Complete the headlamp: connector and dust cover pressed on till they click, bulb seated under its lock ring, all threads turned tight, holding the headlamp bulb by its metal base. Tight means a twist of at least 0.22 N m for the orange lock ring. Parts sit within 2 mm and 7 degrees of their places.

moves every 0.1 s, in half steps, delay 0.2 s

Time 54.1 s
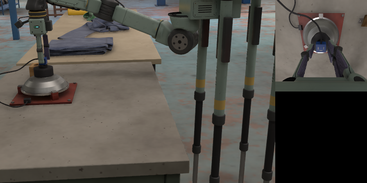C519 R407576589500600500492500600048e463541654

R502436498
R502454500
R500476500
hold
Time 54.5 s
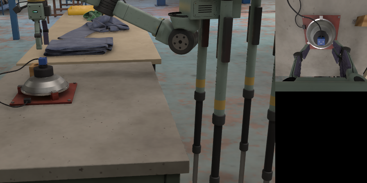C519 R407563589500600500492500600070e464535650

hold
hold
hold
hold
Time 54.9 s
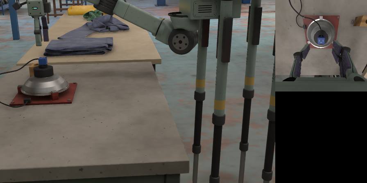C519 R407562589500600500492500600070e464535649

hold
hold
hold
hold
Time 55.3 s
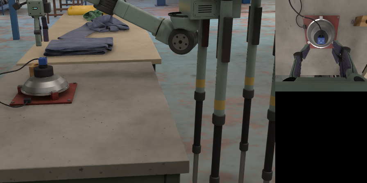C519 R407562589500600500492500600070e464535650

hold
hold
hold
hold
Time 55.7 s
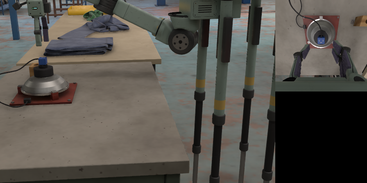C519 R407562589500600500492500600070e464535650

done
